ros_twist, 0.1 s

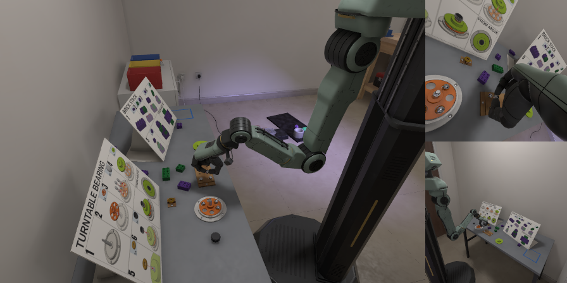R 493 154 73, 0 -13 -99, 100 -6 0, 3, tips 22 39 129, 25 68 131, 8 53 78, -13 50 69. Base. Camera 268 847 716, 23 -79 -56, -96 -28 0

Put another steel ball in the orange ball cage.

twist: {linear: {x: -0.053, y: 0.228, z: -0.002}, angular: {x: -0.39, y: 0.03, z: 0.07}}
gripper: {position: 0.000}
thumb: {thumb_x: 0.000, thumb_y: 0.000, thumb_z: 0.000}
index: {index_x: 0.000, index_y: 0.000, index_z: 0.000}
middle: {middle_x: 0.000, middle_y: 0.000, middle_z: 0.000}
ring: {ring_x: 0.000, ring_y: 0.000, ring_z: 0.000}
cmd_vel: {linear: {x: 0.000, y: 0.000}, angular: {z: 0.00}}
